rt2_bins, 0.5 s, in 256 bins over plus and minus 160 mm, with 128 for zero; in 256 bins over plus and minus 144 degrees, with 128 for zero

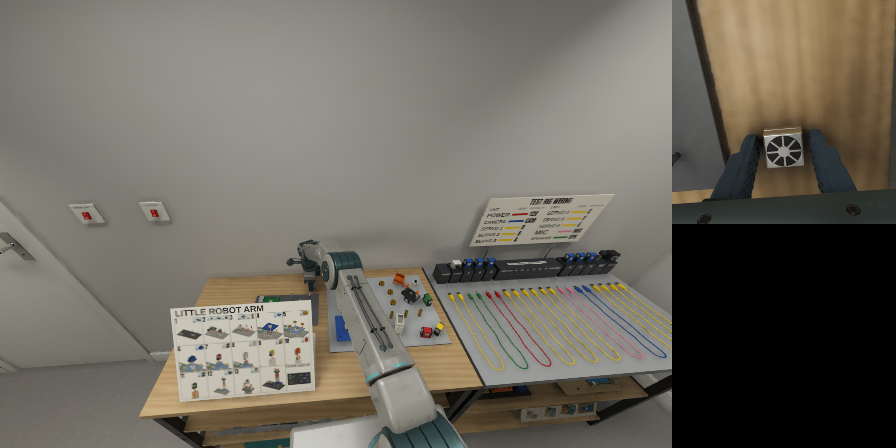R 727 166 14, 0 -1 -100, 99 -11 0, 41. Base. Camera 11 139 857, 81 -10 -57, -12 -99 0

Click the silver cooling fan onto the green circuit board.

0 128 128 131 128 128 128 252 128 128 128
